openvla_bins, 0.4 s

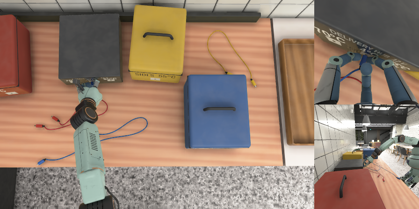R -277 -87 1171, -6 -55 83, 100 1 8, 18, tips 0 -23 143, 4 6 145, 18 -11 95. Base. Camera 1192, 2 -18 -98

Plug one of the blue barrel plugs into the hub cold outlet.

128 128 128 128 128 128 45 128 125 127 129 129 130 128 128 128 128 128 128
